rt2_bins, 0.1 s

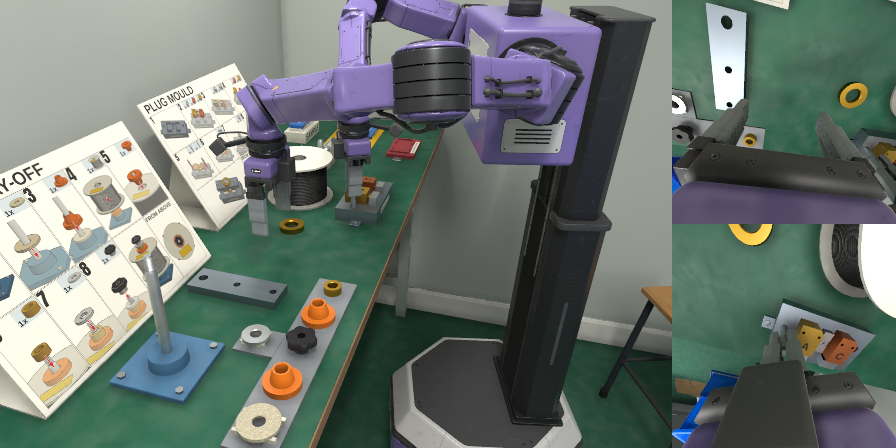R 369 50 74, -1 1 -100, 28 -96 -1, 11. L 514 244 106, 0 0 -100, -24 -97 0, 94. Base. Camera 340 1093 553, 6 -88 -48, -100 -6 -1

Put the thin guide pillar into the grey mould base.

0 128 128 128 128 128 128 254 128 128 128 128 128 128 0 128 128 128
